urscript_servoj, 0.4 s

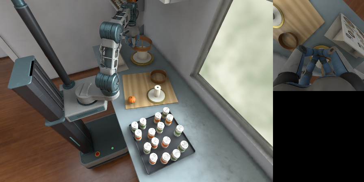R joints 25 -74 22 73 -1 85 -30, 483 249 1082, 0 0 -100, 18 98 0, 5, tips 0 -13 154, 10 0 156, 0 10 158, -7 0 157. Torso joints 589. Base. Camera 178 -647 1683, 21 59 -78, 93 -36 -2
servoj([0.4350, -1.2967, 0.3841, 1.2667, -0.0115, 1.4901, -0.5181])
rq_move(247)
set_thumb([0.000, -0.013, 0.154])
set_index([0.010, 0.000, 0.156])
set_middle([0.000, 0.010, 0.158])
set_ring([-0.007, 0.000, 0.157])
set_torso([0.589])
set_base([0.000, 0.000, 0.0000])

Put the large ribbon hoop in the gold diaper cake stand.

servoj([0.4668, -1.3267, 0.3606, 1.3121, -0.0187, 1.4660, -0.5202])
rq_move(255)
set_thumb([0.001, 0.001, 0.147])
set_index([-0.030, 0.004, 0.119])
set_middle([0.000, -0.031, 0.122])
set_ring([0.034, -0.001, 0.120])
set_base([0.000, 0.000, 0.0001])
